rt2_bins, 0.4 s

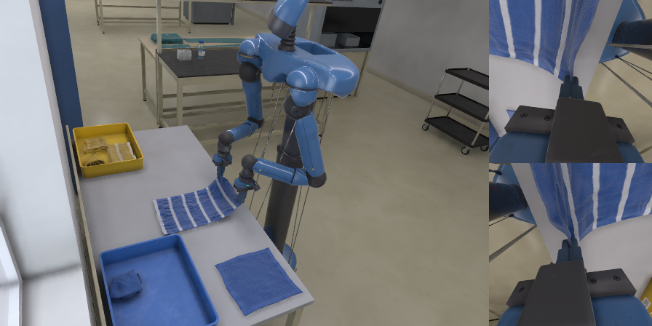R 240 -126 921, 7 0 -100, 100 -1 7, 5. L 230 114 921, 7 0 -100, -100 1 -7, 3. Base. Camera 971 1324 2045, -44 -72 -54, -88 45 11

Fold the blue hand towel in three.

0 145 131 131 127 139 128 248 155 127 136 129 138 128 255 128 128 128
